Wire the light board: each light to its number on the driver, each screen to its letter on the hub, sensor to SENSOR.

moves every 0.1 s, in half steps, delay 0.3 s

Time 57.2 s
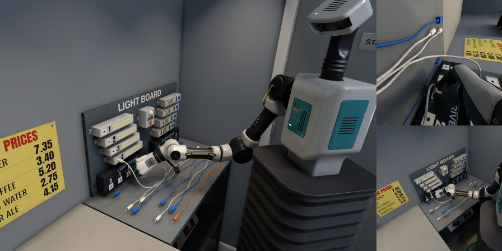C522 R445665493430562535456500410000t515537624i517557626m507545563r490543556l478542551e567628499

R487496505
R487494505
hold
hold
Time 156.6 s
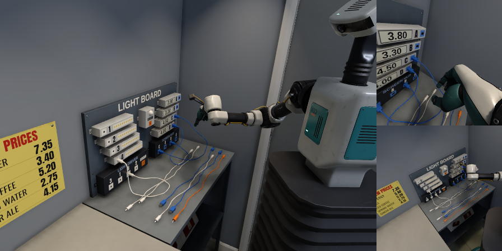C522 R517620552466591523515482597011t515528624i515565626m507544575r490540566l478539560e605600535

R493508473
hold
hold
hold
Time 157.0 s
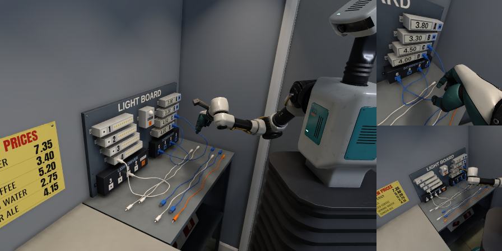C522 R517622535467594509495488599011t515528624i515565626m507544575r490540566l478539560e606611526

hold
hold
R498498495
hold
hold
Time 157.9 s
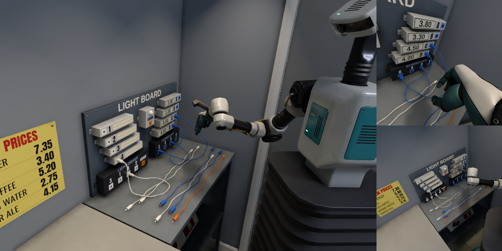C522 R517623534468594509494489599011t515528624i515565626m507544575r490540566l478539560e605612524

B498498511
B496496523
B493495536
B492493549
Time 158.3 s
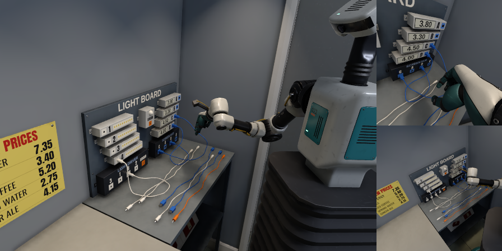C522 R516623534468594508493489599011t515528624i515565626m507544575r490540566l478539560e605612525

B490491559
B489489567
B487489573
B487488578
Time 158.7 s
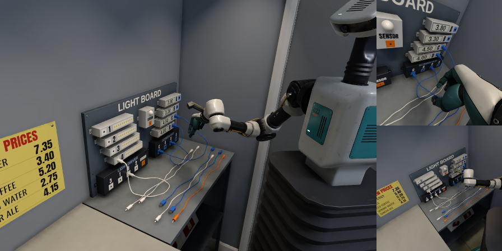C522 R507623525467594505482489598011t515528624i515565626m507544575r490540566l478539560e598612525

B487488580
B487487581
B487487580
B487488575
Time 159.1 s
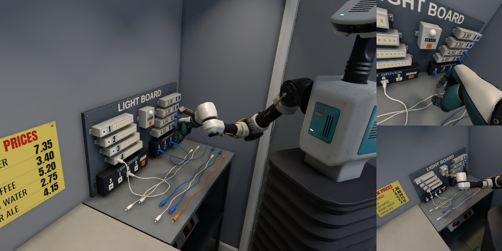C522 R492623504467594498462489592011t515528624i515565626m507544575r490540566l478539560e582612524

B488490568
B490491561
B492492551
B494494539
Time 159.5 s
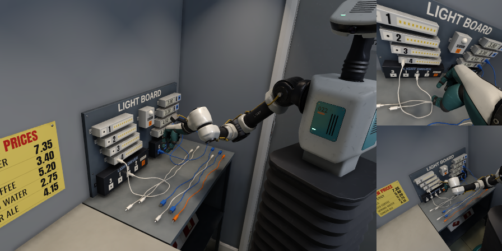C522 R482623481468594490442489581011t515528624i515565626m507544575r490540566l478539560e564612519

B495496528
B497498515
hold
hold
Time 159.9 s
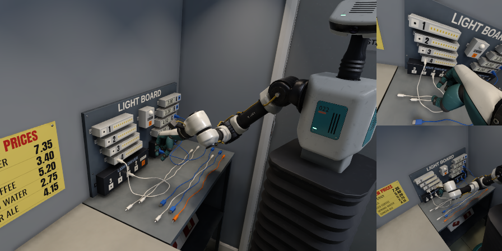C522 R479623465470594486432489572011t515528624i515565626m507544575r490540566l478539560e554612514

hold
hold
hold
hold
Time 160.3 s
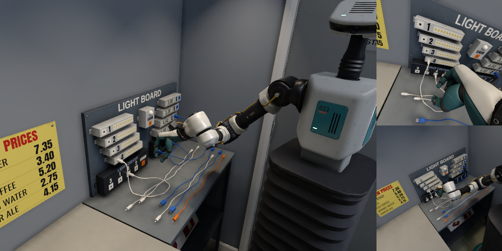C522 R479623463470594485431489571011t515528624i515565626m507544575r490540566l478539560e552612513

hold
R502502495
R502522477503494499500
R499548458503486497500
R488578440505478494500
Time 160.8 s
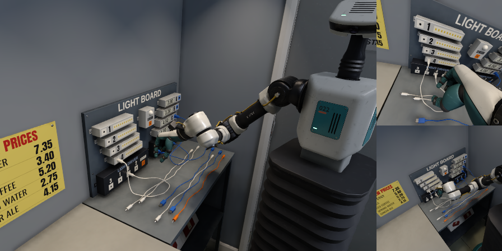C522 R478623463470594485431489571011t515528624i515565626m507544575r490540566l478539560e552612513

R471598439506474492500
R451610454504474486500
R435610479500476485500
R432612505498480486500
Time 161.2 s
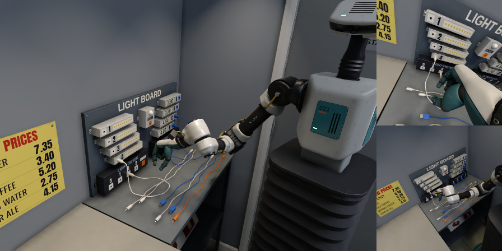C522 R478631457473595485425489565011t515528624i515565626m507544575r490540566l478539560e559622502

R436610521496486489500
R441582528495490491500
R442546527495494496500
R460512517
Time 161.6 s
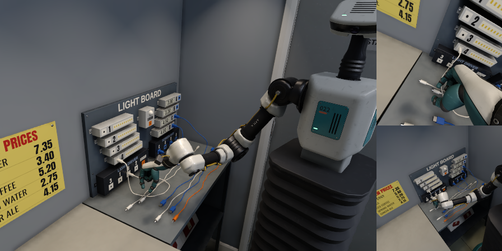C522 R467654451486597483415497552011t515528624i515565626m507544575r490540566l478539560e558624495

R483502508
hold
hold
R502494501500500500500
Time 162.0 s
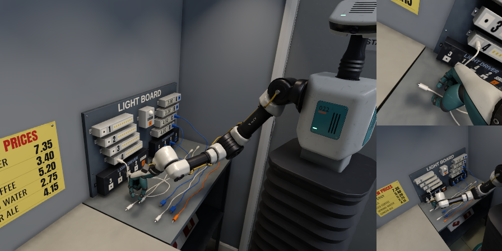C522 R456666456491597480412502547011t515528624i515565626m507544575r490540566l478539560e553621495

hold
hold
R503498499
hold
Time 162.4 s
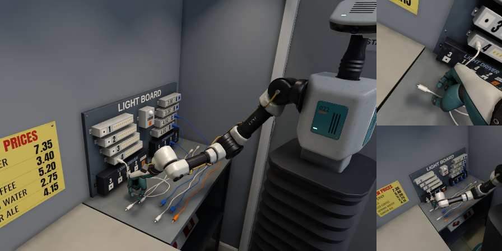C522 R456666456491597480412502548011t515528624i515565626m507544575r490540566l478539560e553621495

hold
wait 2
R490504482
R480512467
R478522462
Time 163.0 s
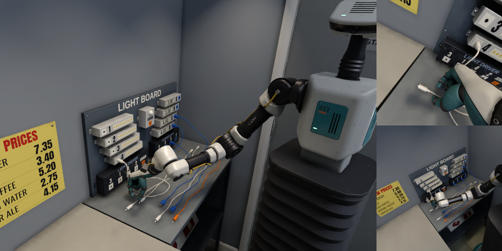C522 R456666456491597479412502548011t515528624i515565626m507544575r490540566l478539560e553621495

R484528473
R493528486
R498520495
R503510499
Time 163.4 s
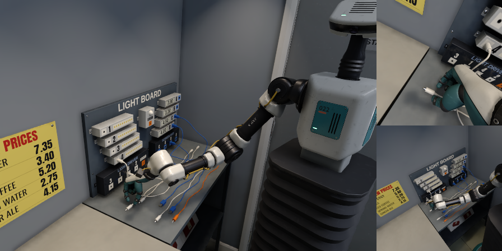C522 R452670451491597480412502547011t515528624i515565626m507544575r490540566l478539560e551622487

hold
hold
R503504499t500505500i500496500
Ri500495500
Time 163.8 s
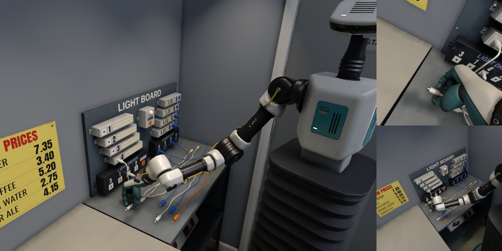C522 R451673450490597479412501547011t515528624i515565625m507544575r490540566l478539560e551622483

Rt500505500
R504504500t500504500i501494500
Rt500504500i501494500
Rt500504500i501493500
Rt500501500i500496499
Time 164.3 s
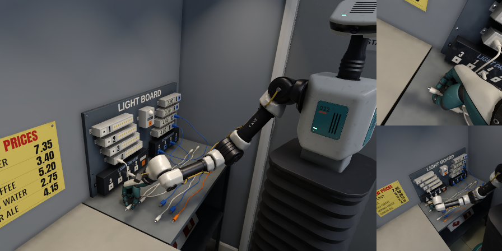C522 R451673450490597480412501547005t515533624i515562626m507543575r490540566l478539560e551622483

Rt500507497i501490496m500500498r500500499l501500499
Rt501514495i502484494m500500497r500500497l501500497
Rt502519492i504481492m500500497
Rt502519493i503482493m500500497r500500497
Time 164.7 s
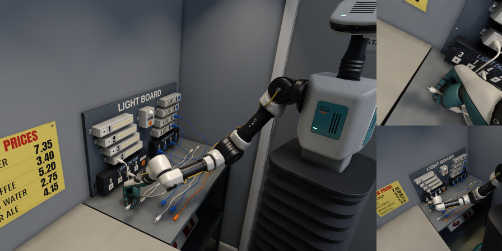C522 R451673450490597480412501547002t515535625i516559627m507543575r490540566l478539560e551622483

Rt502519493m500500497r500500497l500500498
Rm500500497l501500498
Rt503518494m500500497r500500497l501501498
Rm500500497r500500497l500501498
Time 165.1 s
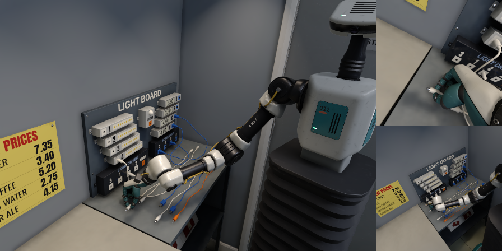C522 R451673450490597480412501547000t515536624i518557626m507544571r490540563l479539557e551622483

R504496502
R504486500m500500497r500501497l500500498
R503472499
R503462499t502513496i502488496m500500497l500501498
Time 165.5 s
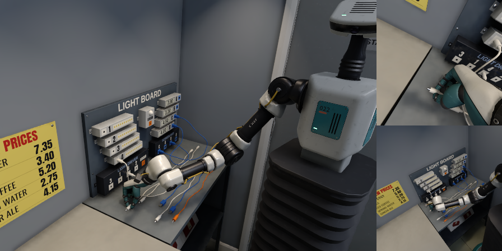C522 R451673450490597479412501547000t515535624i516557625m507544567r490540559l479540554e551622483

R503470499t502509497i501492497r500501499
Rm500501498
Rr499501499
Rr499501499
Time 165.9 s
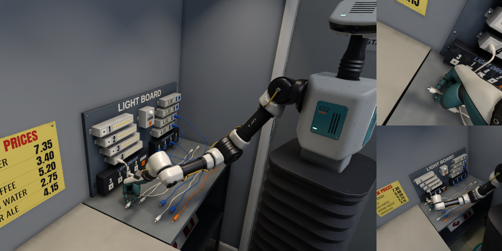C522 R451668450491597479412502548000t515536624i516557626m507544564r490541557l478541552e551622485

hold
hold
R502496501
R502494501
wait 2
R500496500
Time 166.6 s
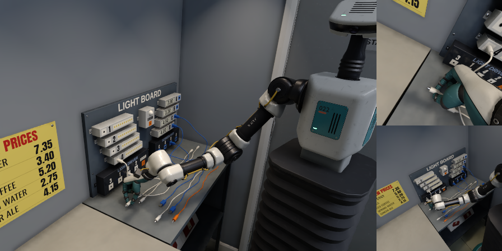C522 R451668450491597480412502548001t515535624i516558626m507545563r490542556l478542551e550622485

hold
hold
hold
R495484482
R487472461
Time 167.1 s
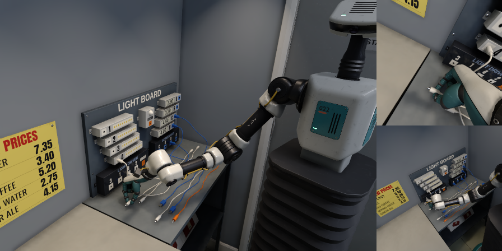C522 R451667450491597480412502548001t515535624i516558626m507545563r490542556l478542551e550622485

R475458438
R471452428
R465444421
R466444419
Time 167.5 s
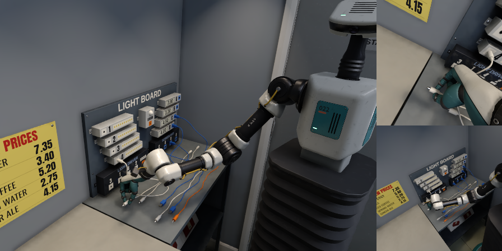C522 R449664446491597479412502548001t515535624i516558626m507545563r490542556l478542551e549621482

R468446420
R469446423
R469444423
R473444424499502502500
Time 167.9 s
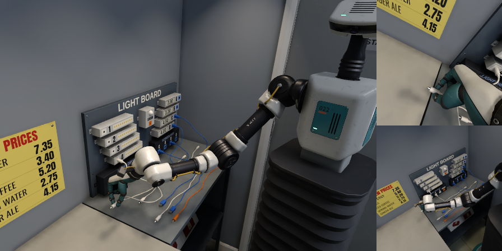C522 R442655430491597480412502547001t515535624i516558626m507545563r490542556l478542551e542617466

R497452439494510499500
R525462463486522496500
R557470506477536492500
R576472541472544490500
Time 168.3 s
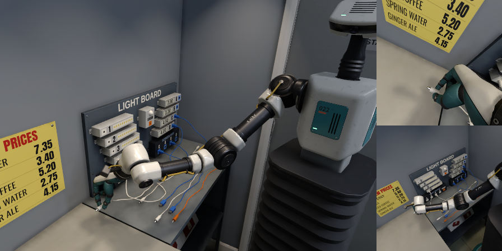C522 R435645415491597479413502548001t515535624i516558626m507545563r490542556l478542551e536607449

R576470574470550489500t502511497i502490497r500501500
R567468589472552490500t502513496i502488496
R557468602472554490500t502515495i502486495
R551468606474554490500t502516494i502484494
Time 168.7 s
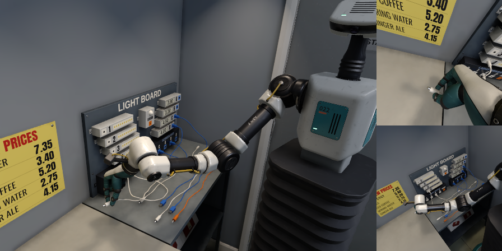C522 R446639416489594467427515567001t515535624i516558626m507545563r490542556l478542551e539610450

R541468608475554491500t502518493i503482493
R531470606478554490500t503518493
R508474600479556488500
R483476591481556489500i503481493
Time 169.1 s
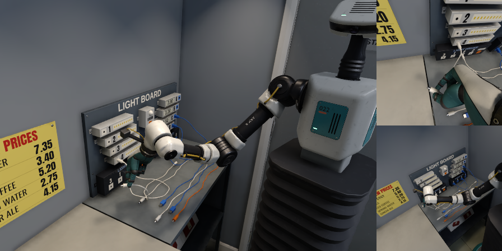C522 R456633435479587455456532584000t515536624i516558626m507545563r490543556l478542551e541616470

R462480579482558487500
R454480569482556487500t502514495i503484494
R451480561482556487500t501509497i502489496r500500499
R450480557482554487500t501507498i502491497
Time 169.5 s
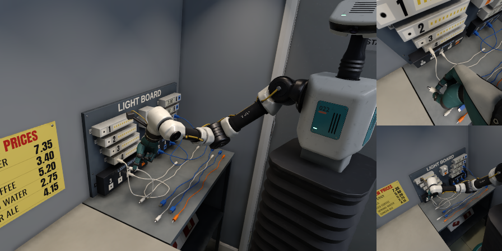C522 R456629454467582453491547588000t516537624i516558626m507545563r490543556l478542551e537610494

R454484549485544489500t501508498i502490497
R458488540488530492500
R465492528495516498500t501511496i501488496
R475494517498506499500t501509497i501491497
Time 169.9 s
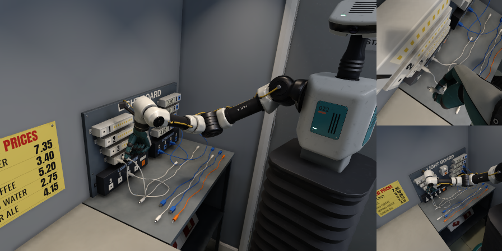C522 R446626466457580457528557578001t516536624i516558626m507545563r490543556l478542551e530599499

R489496506
R497496501
hold
hold
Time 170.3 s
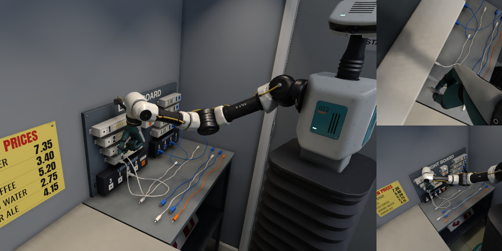C522 R439625472455579458537559572001t515536624i516558626m507545563r490543556l478542551e526595496

hold
hold
R504496500
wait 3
R501496503499500497500
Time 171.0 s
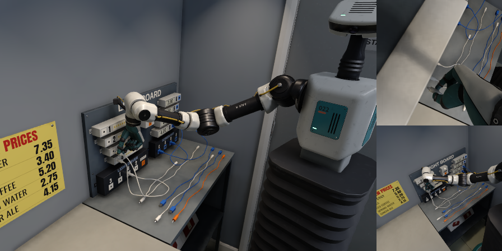C522 R438625472455579459536559572001t515536624i516558626m507545563r490543556l478542551e526595495

R498496505497500497500
R493496506497500497500
R493496506
R494496504
R495494502
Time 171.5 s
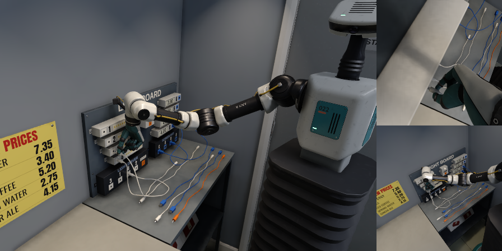C522 R438625472456579458537559572001t515536624i516558626m507545563r490543556l478542551e525594495

R495492502
R495492502
Rt502510497i501489496
Rt503512496i502487495
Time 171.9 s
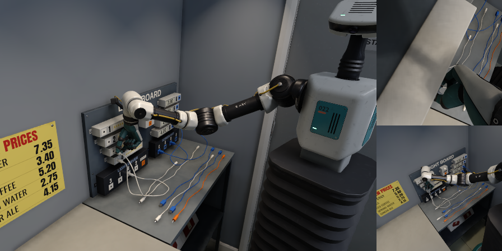C522 R436625473457580457538559572001t515536624i516558626m507545563r490543556l478542551e524594493

Rt503513496i502485495
Rt504515495i503484494
Rt504517494i503482493
Rt504517494i504481492
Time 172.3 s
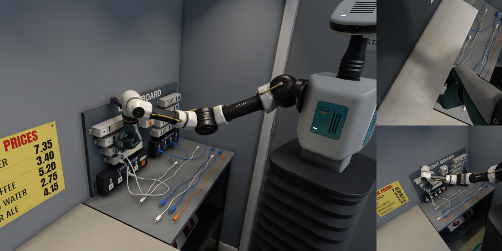C522 R436625474457580457538559572000t515536624i516558626m507545563r490543556l478542551e523593492

R499496502
R497496503i503481492
R495496502
R493494501
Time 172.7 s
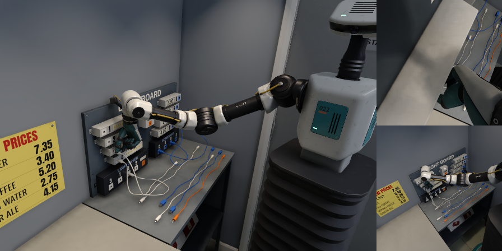C522 R436625474457580457538559572000t515537624i516558626m507545563r490543556l478542551e523593492

hold
hold
hold
R495496502t506517494
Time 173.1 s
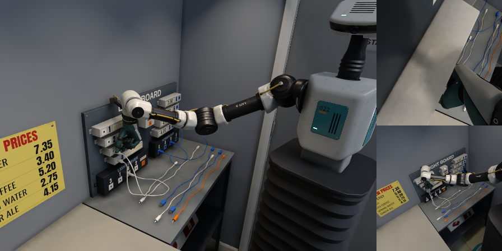C522 R435625474457580457538559572000t513537624i516558626m507545563r490543556l478542551e523593491

hold
hold
R496496500
R495496502
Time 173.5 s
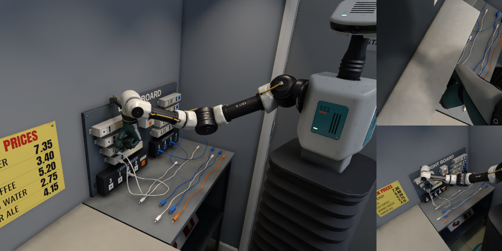C522 R435625474457580457538559572000t513537624i516558626m507545563r490543556l478542551e523593491

R493496501
Rt507517494
hold
hold
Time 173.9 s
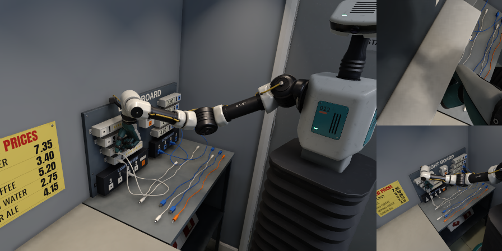C522 R435625474457580457538559572000t513537624i516558626m507545563r490543556l478542551e523592490

R497496501t504508498i502490497
R500496500t499500500i500499500
R503496499501502503500t500498500i500502500
R503496497502504505500t500496500i499504500
R512500492507510514500t501496500i500504500
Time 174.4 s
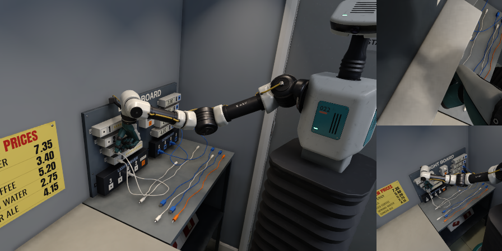C522 R435625474457580457538559572000t513537624i516558626m507545563r490543556l478542551e523592490

R523502488513516525500
R531504485516520533500t501498500m500500502r500499502l500499502
R528502486516520533500m500499507r500498506l501497503
R519502493510514522500t501499500i499500499m500499505r500499504l501498505
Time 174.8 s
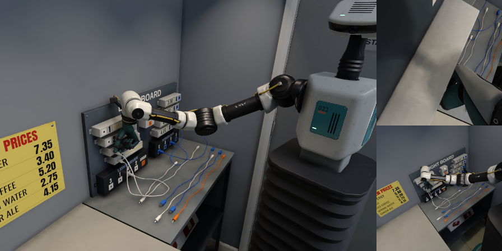C522 R434625474453579460538559571005t513533624i515562626m507545563r490543556l478542551e524594492

R509500495504506511500t501499500m500497505r500497504
Rm500498504r500499505l500500502
Rl500500502
hold
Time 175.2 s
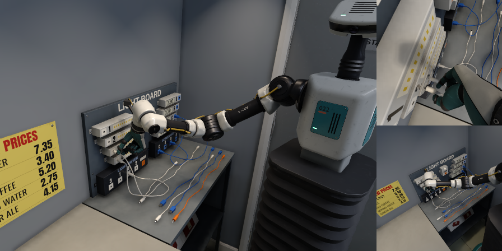C522 R438626472434571475535559573007t514532624i515563626m507544568r490541560l479539554e531602495

Rm499501502r500500502l500500502
R503496499t501504500i501496500m499502503r500500501l501500502
R501498498
R499500497i500495500
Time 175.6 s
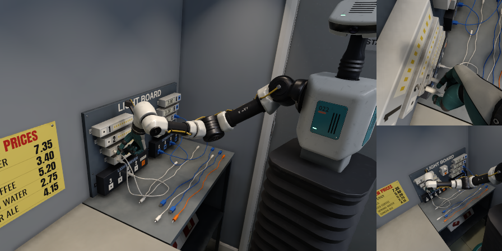C522 R438626472433570475535559573007t514531624i515563625m507542572r490540565l478539557e531603496

Rt500503500i500495500l500500501
R501498498t500503500i500495500
Rt500499501i500499500
Rt501508497i502490496m500500498r500501499l500500499
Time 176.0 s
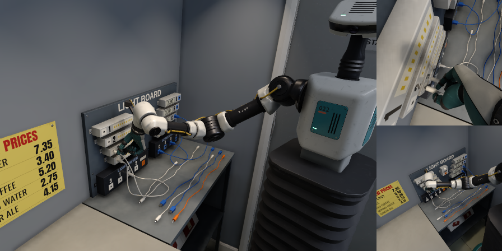C522 R438627472433570475535559573002t515535624i516559625m506544574r490540566l479539559e531603495

R497496501t502517493i503482492m500500497r500500497l501500497
R495496502t503523490i505477489
R494492504t504524489i505476488m500500497r500500497l501501497
R496488505502500501500t504526488i506472486m500500497r500500497l501500497
